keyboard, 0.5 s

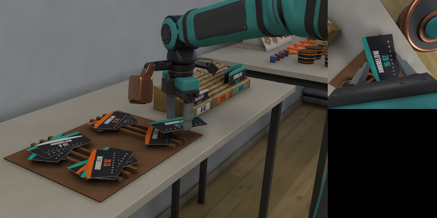R 48 381 962, 0 100 0, 46 0 -89, 75. Camera 430, 1 34 94, 100 -2 0

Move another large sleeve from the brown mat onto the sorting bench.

> d47 f1 w22 e43 x8
